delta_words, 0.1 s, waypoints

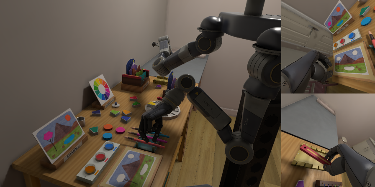R 227 466 1574, 0 100 0, 60 0 80, 13, tips 15 33 124, 24 61 125, 6 61 125, -10 43 56, -22 42 51. L 53 468 648, -3 92 -39, 98 10 16, 12, tips 15 -33 125, 23 -60 126, 6 -61 125, -10 -40 66, -22 -39 60. Base. Camera 621, 1 41 91, 100 -4 0

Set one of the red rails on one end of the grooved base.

R right 3 up 2 near 2 tipaway 0 close 13t501516495i499492497m500493497r500499500l501499500 L right 3 up 1 near 2 tipaway 0 open 1t499500500i500500500m500500500r500500500l501500499 B452555500
